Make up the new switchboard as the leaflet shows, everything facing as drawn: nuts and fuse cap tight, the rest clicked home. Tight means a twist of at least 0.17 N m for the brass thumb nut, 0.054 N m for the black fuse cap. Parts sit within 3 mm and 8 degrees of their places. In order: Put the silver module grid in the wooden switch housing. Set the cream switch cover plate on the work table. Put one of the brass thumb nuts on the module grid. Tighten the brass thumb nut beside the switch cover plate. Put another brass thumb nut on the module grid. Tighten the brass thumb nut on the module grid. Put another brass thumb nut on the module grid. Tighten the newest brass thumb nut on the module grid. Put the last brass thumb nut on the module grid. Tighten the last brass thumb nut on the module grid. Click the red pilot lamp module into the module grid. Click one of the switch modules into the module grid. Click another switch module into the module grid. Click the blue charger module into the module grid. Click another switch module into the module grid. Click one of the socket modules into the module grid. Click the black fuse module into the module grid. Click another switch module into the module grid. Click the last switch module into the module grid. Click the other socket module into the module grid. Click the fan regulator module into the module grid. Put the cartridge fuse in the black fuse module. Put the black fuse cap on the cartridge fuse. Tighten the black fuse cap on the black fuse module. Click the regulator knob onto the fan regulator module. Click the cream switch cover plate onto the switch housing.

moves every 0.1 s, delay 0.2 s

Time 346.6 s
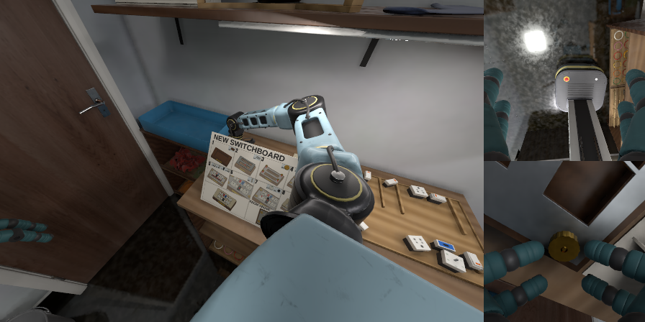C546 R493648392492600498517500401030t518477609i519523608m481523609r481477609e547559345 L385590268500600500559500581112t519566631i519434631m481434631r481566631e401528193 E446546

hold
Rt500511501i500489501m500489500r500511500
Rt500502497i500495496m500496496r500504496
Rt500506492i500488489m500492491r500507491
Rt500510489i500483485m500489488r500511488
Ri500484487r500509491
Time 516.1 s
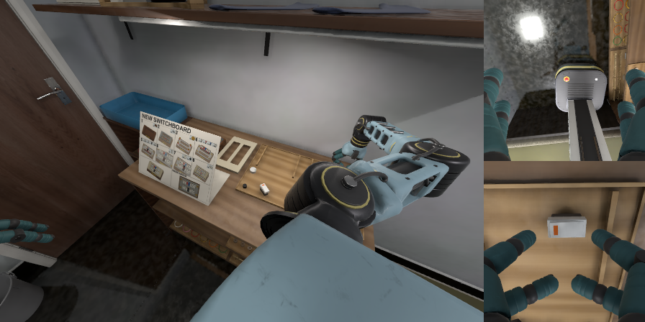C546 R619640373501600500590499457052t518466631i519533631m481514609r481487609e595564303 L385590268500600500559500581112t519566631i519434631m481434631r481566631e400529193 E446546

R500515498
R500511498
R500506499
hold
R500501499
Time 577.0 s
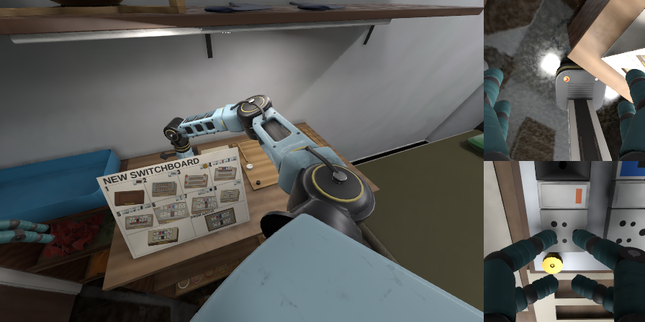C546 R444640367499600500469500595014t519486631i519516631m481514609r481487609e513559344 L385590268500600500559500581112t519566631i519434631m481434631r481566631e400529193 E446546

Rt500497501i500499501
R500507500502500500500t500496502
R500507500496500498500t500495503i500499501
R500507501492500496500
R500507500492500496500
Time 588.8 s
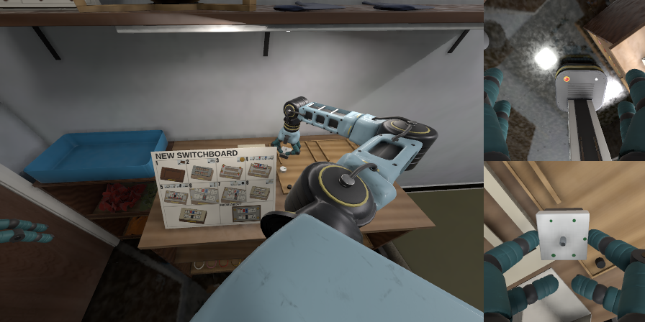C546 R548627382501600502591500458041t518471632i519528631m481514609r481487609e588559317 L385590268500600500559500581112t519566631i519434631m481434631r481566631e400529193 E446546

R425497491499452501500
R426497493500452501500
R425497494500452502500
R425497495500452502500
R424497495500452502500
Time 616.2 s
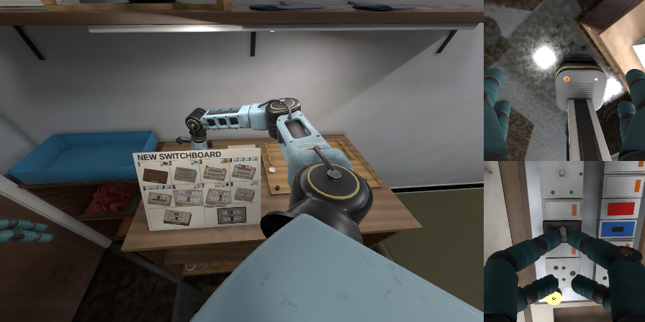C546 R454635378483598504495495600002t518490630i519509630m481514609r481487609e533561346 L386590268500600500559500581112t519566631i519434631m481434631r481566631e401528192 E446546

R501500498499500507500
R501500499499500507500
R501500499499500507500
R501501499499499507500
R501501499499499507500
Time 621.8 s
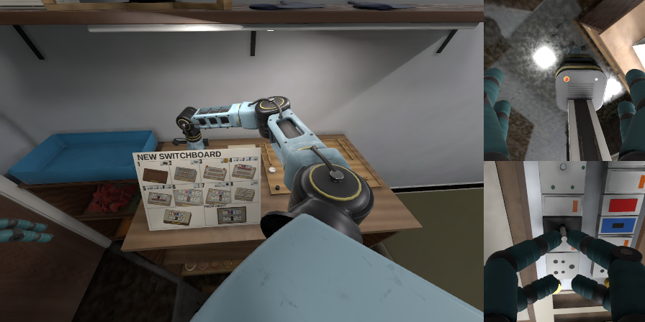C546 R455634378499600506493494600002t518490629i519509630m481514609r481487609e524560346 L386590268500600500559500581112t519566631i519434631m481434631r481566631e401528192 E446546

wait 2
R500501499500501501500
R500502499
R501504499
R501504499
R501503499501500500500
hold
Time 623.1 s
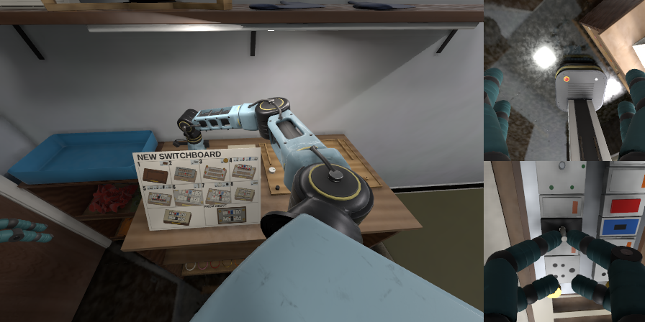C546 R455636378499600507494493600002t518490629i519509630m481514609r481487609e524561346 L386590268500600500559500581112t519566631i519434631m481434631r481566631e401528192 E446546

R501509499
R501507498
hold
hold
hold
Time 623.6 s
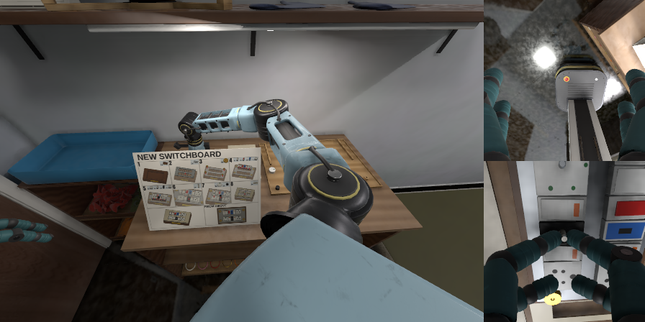C546 R455639378499600507494493600002t518490629i519509630m481514609r481487609e524562346 L386590268500600500559500581112t519566631i519434631m481434631r481566631e401528192 E446546

hold
Rt500486500i500506499
Rt500488499
Rt500490498i500506499
Rt500492500i500508500
Rt500497502i500509501
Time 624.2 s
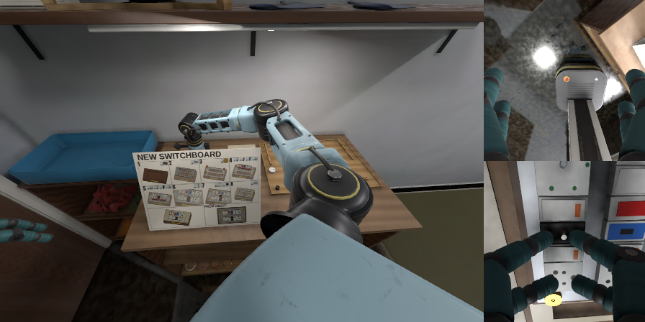C546 R455639378499600507494493600017t518480629i519513630m481514609r481487609e524562346 L386590268500600500559500581112t519566631i519434631m481434631r481566631e401528192 E446546

Rt500499502
Rt500502502
Ri500502501
hold
hold
R501489499t500490492i500509488m500508500r500491500
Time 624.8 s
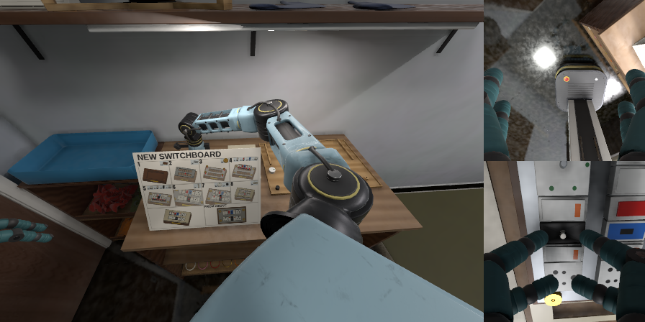C546 R455639378499600507494493600029t518478631i519523631m481514609r481487609e524562346 L386590268500600500559500581112t519566631i519434631m481434631r481566631e401528192 E446546

R505479500500501500500t500494482i500506482
R521475501500504499500i500505483
R541480501499508499500t499501487i500500487
R561488502499512498500t499505492i500496492
R575495503498514498500t500499500i500501500m500498499r500502499
R583499503498516498500t500505498i500491497m500492496r500509496
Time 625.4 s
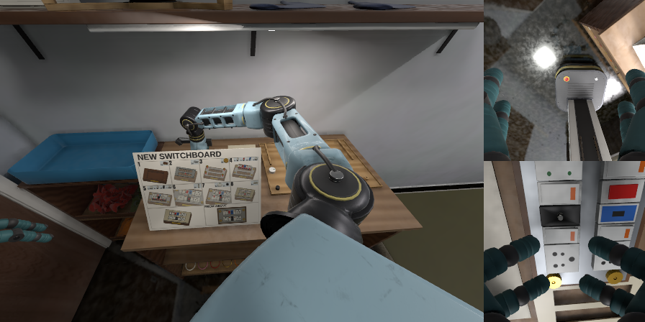C546 R460633378499600507497493600039t519472614i519528614m481521609r481478609e530560346 L386590268500600500559500581112t519566631i519434631m481434631r481566631e401528192 E446546

R586501503498516498500t500502498i500498498m500501500r500500501
R587502503498517498500t500501498i500499498m500502501r500498501
R587502503497517498500t500501499i500500499
R586502503497517498500i500499499
R586501501497517498500
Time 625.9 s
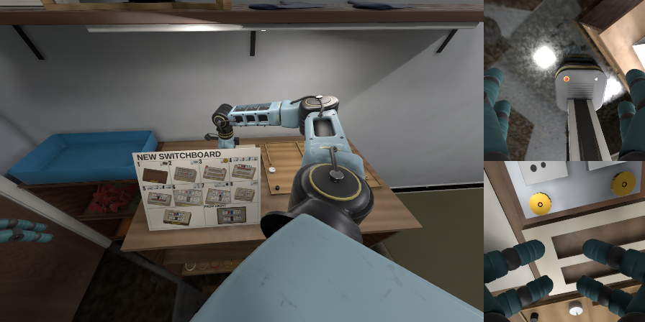C546 R490632380502600505517495598030t518477609i519523610m481520608r481481609e555558343 L385589268500600500559500581112t519566631i519434631m481434631r481566631e401528192 E446546

R586501495497518497500
R583500485497519497500e548494463 Le499501502
R577498469497520498500
R568497453497521498500
R553498437497520498500
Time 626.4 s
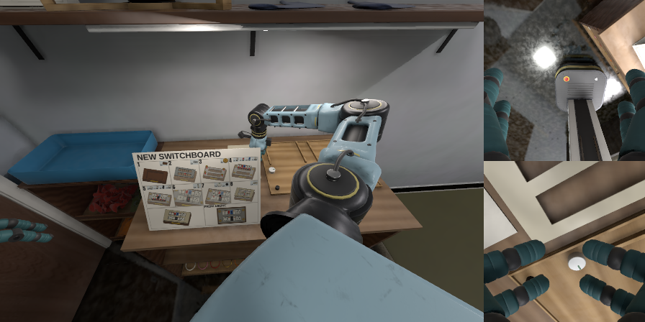C546 R524633379505600500540498592029t518477610i519522609m481522609r481478609e576555331 L385590268500600500559500581112t519566631i519434631m481434631r481566631e400528192 E446546

R539501429497519498500e537490445
R524514436497515499500e523494461
R513528451498511499500e512499478
R506535470498506500500
R503533485
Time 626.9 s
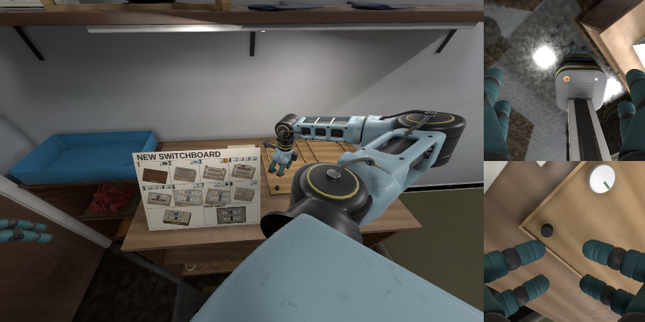C546 R544633358506600496563499578028t518477610i519522609m481522609r481478609e593552310 L385590268500600500559500581112t519566631i519434631m481434631r481566631e400529193 E446546

R501522493
hold
hold
hold
hold
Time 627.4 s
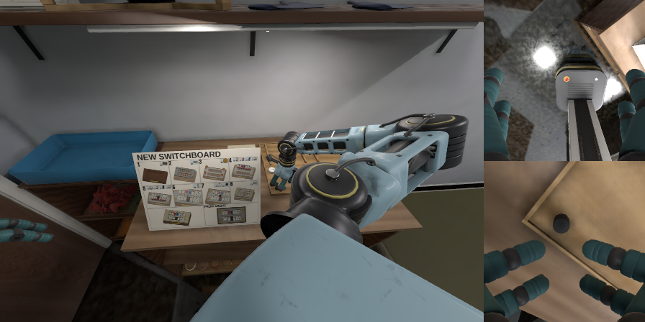C546 R546645350506600494567500575028t518477610i519522609m481522609r481478609e593552310 L385590268500600500559500581112t519566631i519434631m481434631r481566631e400529193 E446546

hold
R499507499
R498515498500499499500
R499523498
R499525498
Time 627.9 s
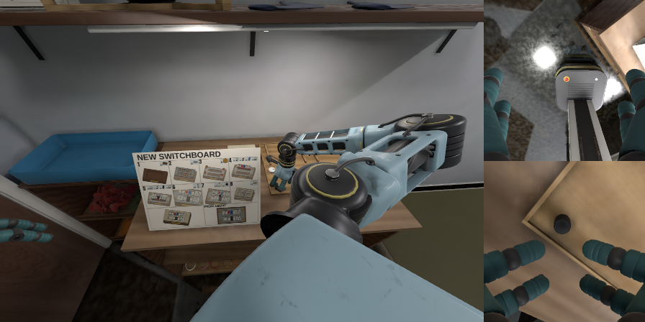C546 R546646350506600494567501575028t518477610i519522609m481522609r481478609e593552310 L385590268500600500559500581112t519566631i519434631m481434631r481566631e400529193 E446546

R500522498
R500516498
R501511499
R500508499
R500505499
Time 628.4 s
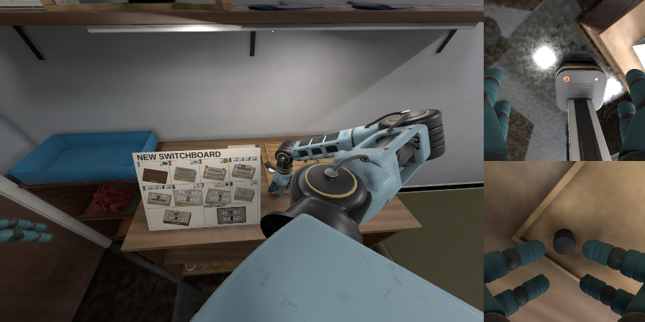C546 R545655350507600494566500575028t518477610i519522609m481522609r481478609e590553315 L385590268500600500559500581112t519566631i519434631m481434631r481566631e400529193 E446546

hold
hold
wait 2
Rt500510499i500490500m500495500r500505500
hold
Rt500505500i500495500r500505500
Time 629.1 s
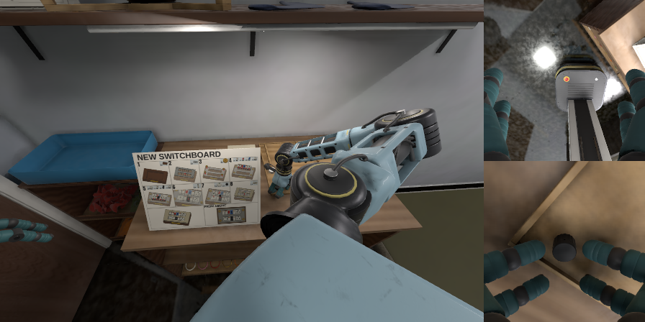C546 R545657350507600494566500575028t518478610i519522609m481522609r481478609e589553317 L385590268500600500559500581112t519566631i519434631m481434631r481566631e400529193 E446546

Rm500495500r500505500
Ri500501499m500495500r500505500
Rt500501499i500499499m500497500r500503500
Rt500503498i500496498m500499499r500501498
Rt500504498i500494498m500499498r500502498
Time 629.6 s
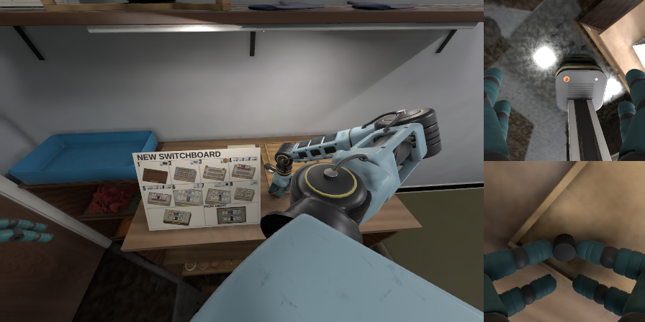C546 R545657350507600494566500575017t518484610i519517609m481514609r481486609e589553317 L385590268500600500559500581112t519566631i519434631m481434631r481566631e400529193 E446546

Ri500495497
Ri500495498m500498499
hold
hold
R500496499
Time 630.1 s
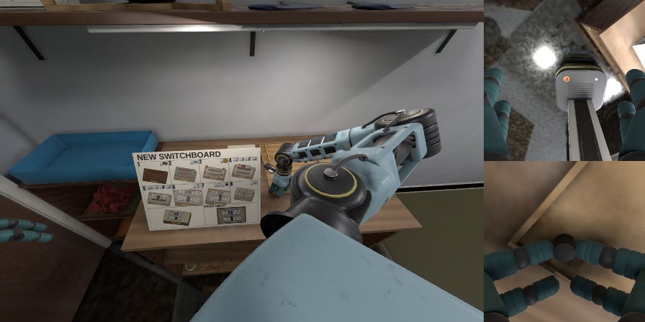C546 R545657350507600494566500575014t518485609i519515609m481513607r481488607e589553317 L385590268500600500559500581112t519566631i519434631m481434631r481566631e400529193 E446546

R500492499e504502495
R500487499
R500483499
R501480498
R500479499
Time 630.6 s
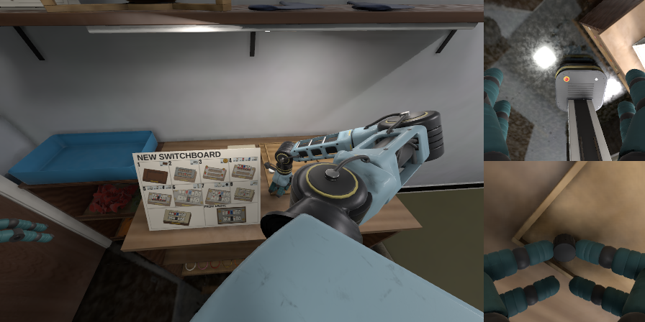C546 R545655350507600494566500575014t518485609i519515609m481512607r481488607e590554315 L385590268500600500559500581112t519566631i519434631m481434631r481566631e400529193 E446546

R501484499
hold
hold
hold
hold
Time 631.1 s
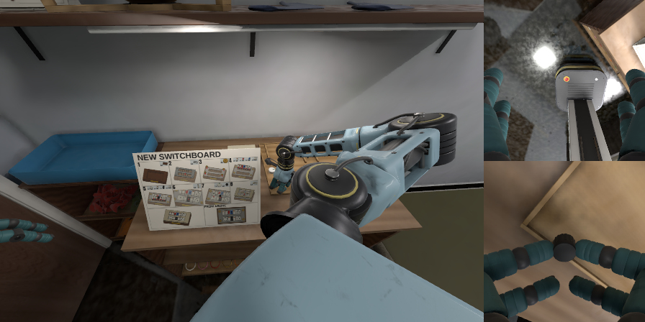C546 R546649350507600494566500575014t518485609i519515609m481512607r481488607e592553312 L385590268500600500559500581112t519566631i519434631m481434631r481566631e400529193 E446546

R500490499
R499479502500502500500
R496469511500507500500e503501495
R492465523500513500500
R485473541500523500500
R475483554500532500500
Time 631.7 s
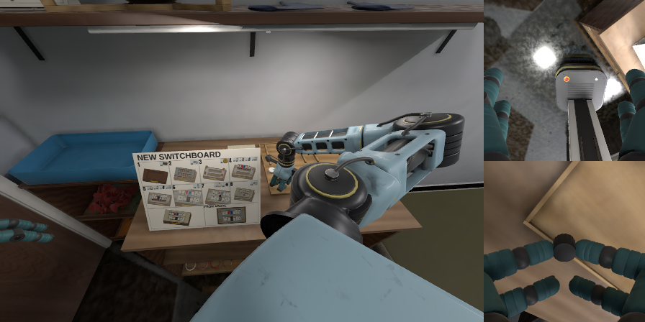C546 R545644351507600494567500574014t518485609i519515609m481512607r481488607e593552310 L385590268500600500559500581112t519566631i519434631m481434631r481566631e400529193 E446546

R460493558500540500500
R446497553501545500500
R432499540501547500500
R422499526502546500500
R416499513502544500500
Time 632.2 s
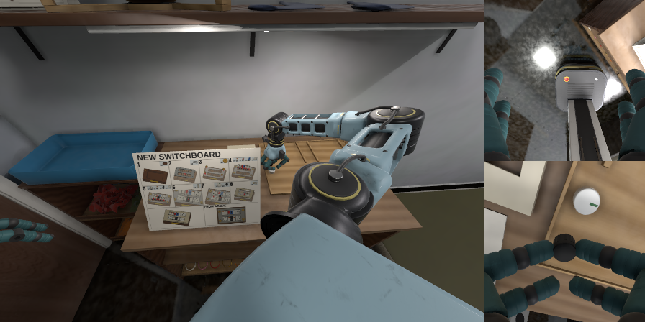C546 R534637370504599491592500539014t518485609i519515609m481512607r481488607e583555324 L385590268500600500559500581112t519566631i519434631m481434631r481566631e400529193 E446546

R413499503501542500500
R412500497501540500500
R412500495501539500500e440503526
R413500494501538500500e436501522
R416500494501537501500
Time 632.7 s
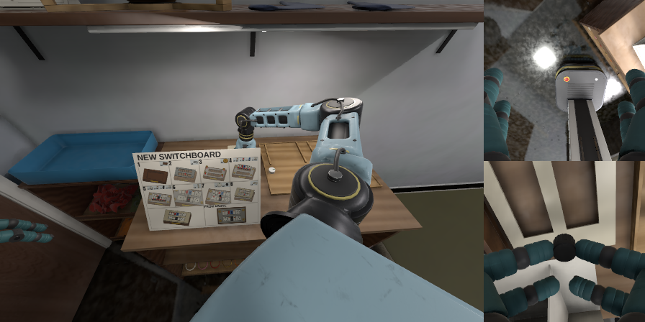C546 R503637377499600490598499480014t518485609i519515609m481512607r481488607e562558340 L385590268500600500559500581112t519566631i519434631m481434631r481566631e400529192 E446546

R423499495501534501500i500495497
R433499495501530501500
R447499496501524501500
R461499497501518501500
R476499498501511501500
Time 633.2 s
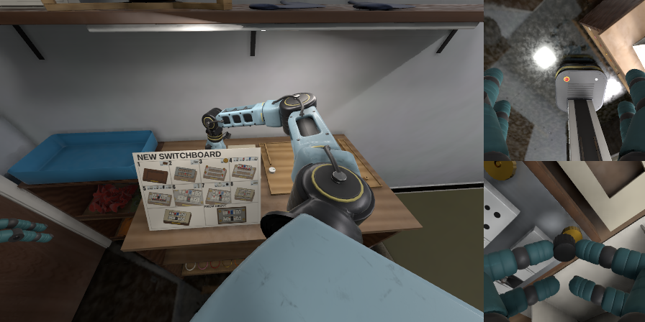C546 R471637376495600492577499437014t518485609i519515609m481512607r481488607e539558346 L385590268500600500559500581112t519566631i519434631m481434631r481566631e401529192 E446546

R488499498
R496499498501502500500
hold
hold
hold
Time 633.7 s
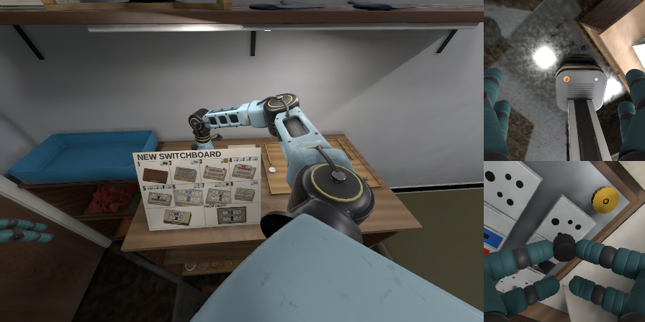C546 R460637375493600493566499425014t518485609i519515609m481512607r481488607e530559347 L386590268500600500559500581112t519566631i519434631m481434631r481566631e401529192 E446546

B503503500
B512511501
B523520501
R496500498 B528524501
B523520501
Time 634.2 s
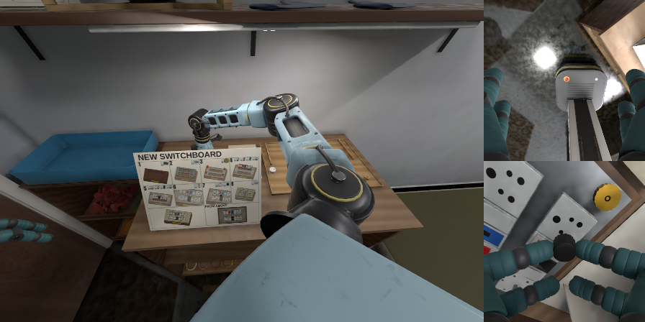C546 R459637375493600494566500425014t518485609i519515609m481512607r481488607e528559346 L385589268500600500559500581112t519566631i519434631m481434631r481566631e399529192 E446546

B512511501
hold
hold
hold
hold
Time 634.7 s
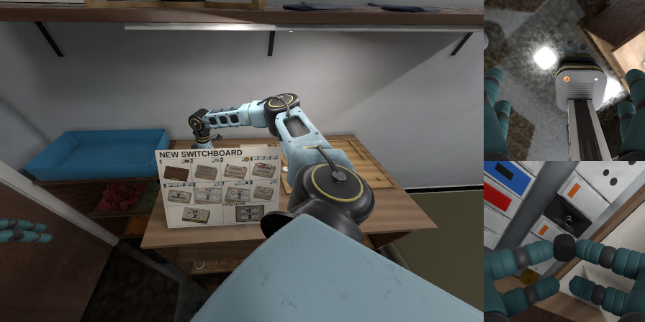C546 R462637375494600494566499425014t518485609i519515609m481512607r481488607e534559347 L387590267501600500558500581112t519566631i519434631m481434631r481566631e403528192 E446546

hold
hold
hold
hold
hold
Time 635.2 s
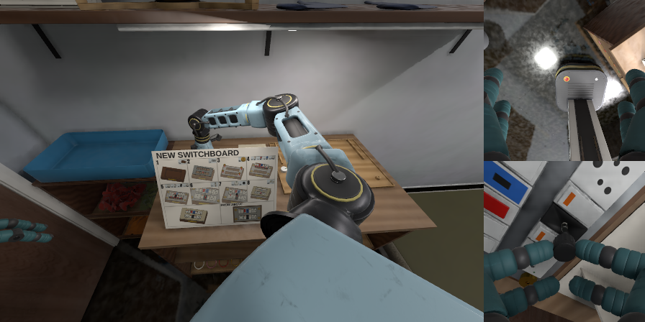C546 R461637375494600494566499425014t518485609i519515609m481512607r481488607e531559346 L386590268500600500559500581112t519566631i519434631m481434631r481566631e401529192 E446546

hold
hold
hold
hold
R502500499
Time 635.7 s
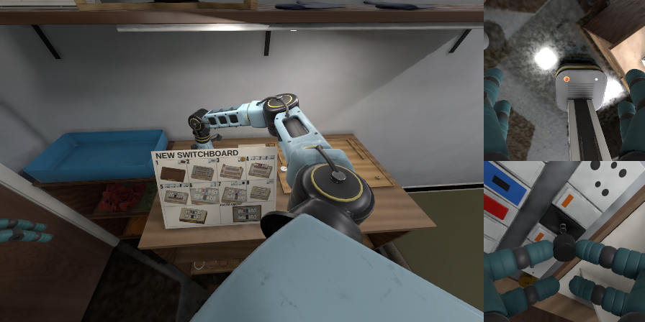C546 R460637375494600494566500425014t518485609i519515609m481512607r481488607e530559346 L385590268500600500559500581112t519566631i519434631m481434631r481566631e401529192 E446546

R503501499
hold
hold
hold
hold
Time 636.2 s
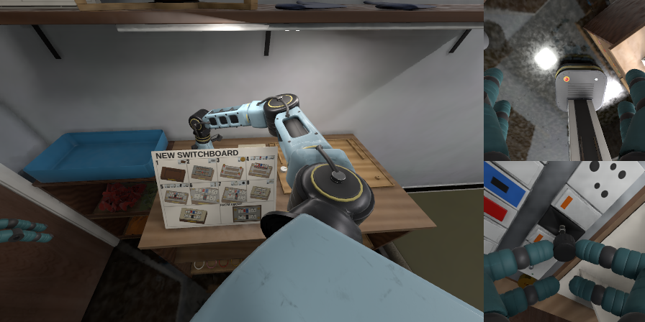C546 R461637375494600494566500425014t518485609i519515609m481512607r481488607e530559347 L385589268500600500559500581112t519566631i519434631m481434631r481566631e401529192 E446546

hold
R500505500t500502500i500494496
R500510501
R500512501
R500510501
R500507500
R501505499
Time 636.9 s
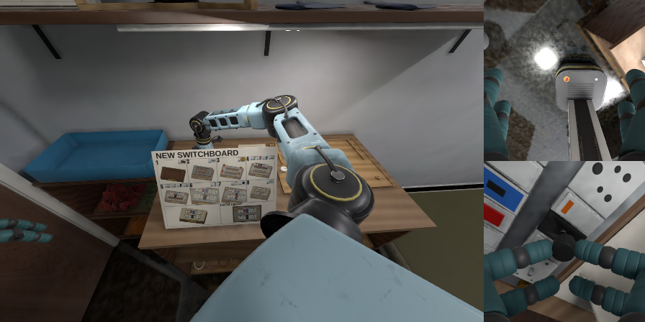C546 R461640376494600494566499425014t518484610i519514608m481512607r481488607e529560346 L385590268500600500559500581112t519566631i519434631m481434631r481566631e401529192 E446546

R501504499t500504498i500496498
R501504499
hold
R500501499
hold
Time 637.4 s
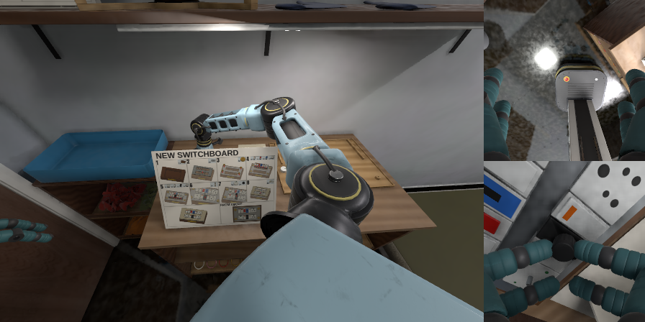C546 R461643376494600494566499425014t518484610i519514608m481512607r481488607e529561346 L385590268500600500559500581112t519566631i519434631m481434631r481566631e401529192 E446546

hold
R500499499500504500500
R500499500500509500500
R499499501500517500500
R498499502500525500500
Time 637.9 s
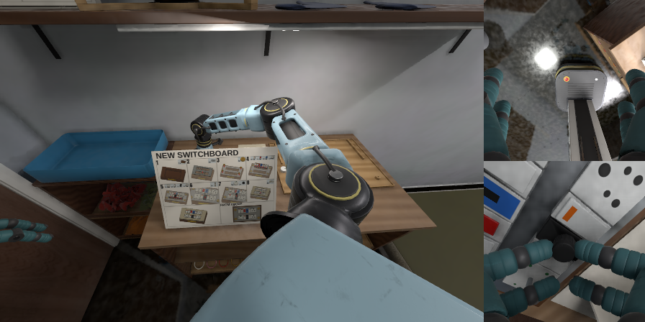C546 R461643376494600494565500424014t518485610i519515609m481512607r481488607e528561346 L385590268500600500559500581112t519566631i519434631m481434631r481566631e401529192 E446546

R498499504500534500500
R498499505500543500500
R499498507500551501500
R500497507501556501500
R501497507501553500500
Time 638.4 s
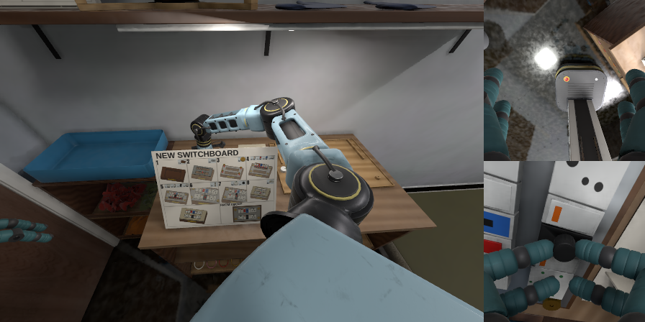C546 R460643378492600497529499404014t518485610i519515609m481512607r481488607e528561346 L386590268500600500559500581112t519566631i519434631m481434631r481566631e401529192 E446546

R502496506500548500500
R503496506500552500500e496494500
R505496507500559500500
R507496507500567500500
R509497506500571500500
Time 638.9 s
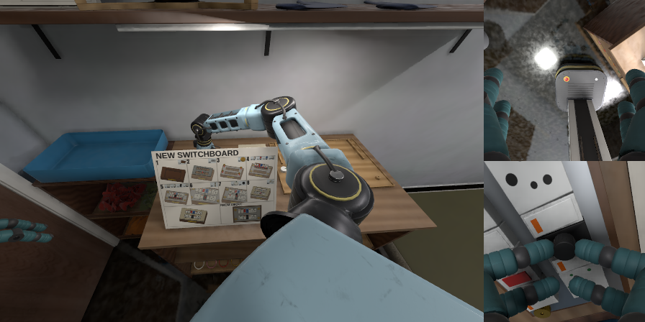C546 R460643381492600504450500413014t518485610i519516610m481512607r481488607e529560346 L386590267500600500559500581112t519566631i519434631m481434631r481566631e401529192 E446546

R510497504500573500500
R511497502501571500500
R510496500500562500500
R508496499500549500500
R505496499500531500500
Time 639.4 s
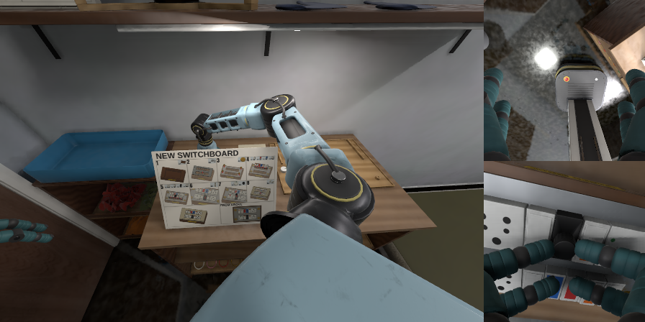C546 R464643384499600509400500490014t518485610i519516610m481512607r481488607e529559346 L386590267500600500559500581112t519566631i519434631m481434631r481566631e401529192 E446546

R503497498
hold
hold
hold
Rt500503497
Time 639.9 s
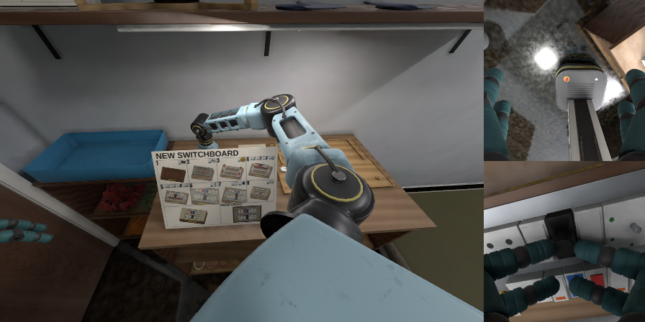C546 R465642384502600509402500518014t518485610i519515610m481512607r481488607e529559346 L386590267500600500559500581112t519566631i519434631m481434631r481566631e401529192 E446546

hold
hold
hold
R501497498
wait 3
R500499498500498500500t500501499i500497498
R499499498500493500500t500500501i500499500
R498499499500483500500t500498500i500502500m500502500r500498500
R496498499500472500500t500496500i500504500m500505500r500495500
R493498498500455500500t500494499i500506499m500508501r500493501
R491498497500441500500r500493501e497499500
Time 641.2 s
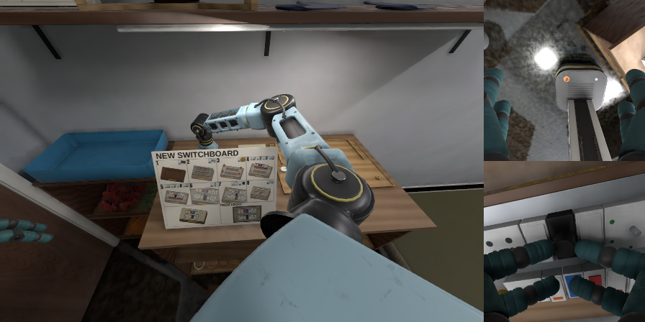C546 R465642384501600509401500511016t519484610i519516611m481512607r481488607e529559346 L386590268500600500559500581112t519566631i519434631m481434631r481566631e401529192 E446546

R490499495500431500500i500503499m500505502
R490499493500426500500t500499500i500500499m500503501r500497501
R492499490500425500500m500502501
R494499488500424500500
R496499487500424500500
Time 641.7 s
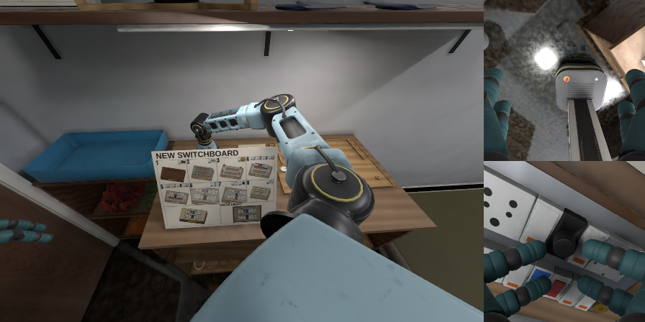C546 R462642383495600507421500439027t518479609i519522609m481520609r481480608e529559346 L386590268500600500559500581112t519566631i519434631m481434631r481566631e401529192 E446546

R498499487500424500500
R501499487500424500500
R504500487500424500500
R506499488500424500500e498500500
R508499489500424500500e497498500
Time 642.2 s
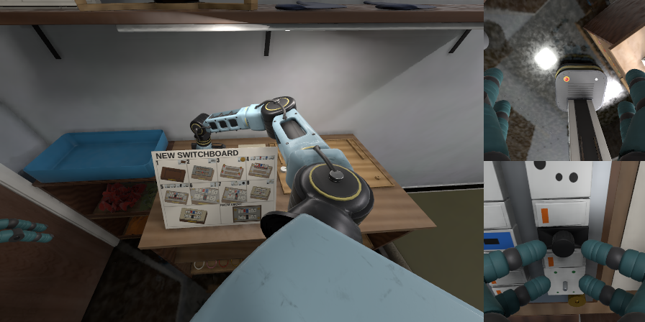C546 R460642378492600499513500401026t518478609i519521609m481521609r481479609e529561346 L385590268500600500559500581112t519566631i519434631m481434631r481566631e401529192 E446546

R509499491500424500500
R511499492500424500500
R512499495500424500500
R513499498500424500500
R513499501500424500500
